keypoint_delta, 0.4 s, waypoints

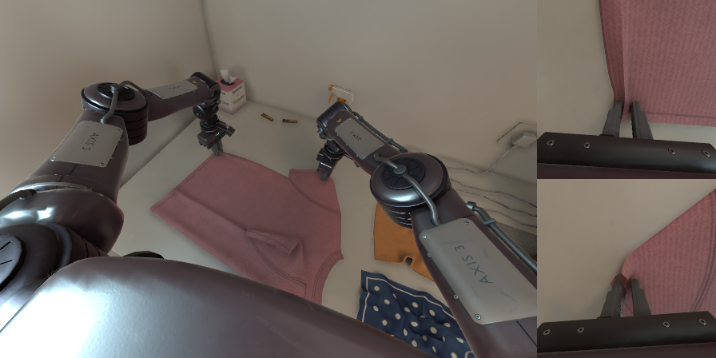R 212 613 452, 0 100 0, -54 0 -84, 14. L -207 613 576, 0 100 0, -55 0 -84, 14. Base. Head 20 54. Camera 628, 0 81 58, 100 0 0

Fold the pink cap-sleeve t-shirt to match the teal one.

R499502500497501492504501504 L500502500503501506495501495 B500500500
